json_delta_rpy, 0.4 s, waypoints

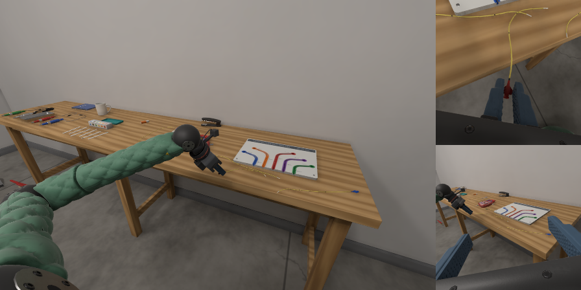R 547 -271 270, 58 81 -7, 81 -57 13, 110. L 653 367 83, 53 -29 -80, -47 -88 0, 14. Camera 134 51 499, 75 48 -45, 54 -84 0

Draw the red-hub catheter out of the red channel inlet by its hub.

{"right": {"position": {"x": 1.2, "y": 0.9, "z": -0.4}}, "left": {"position": {"x": 52.8, "y": 75.1, "z": -18.5}, "rotation": {"roll": -1.5, "pitch": -2.7, "yaw": -14.0}, "grip": 0.00}}
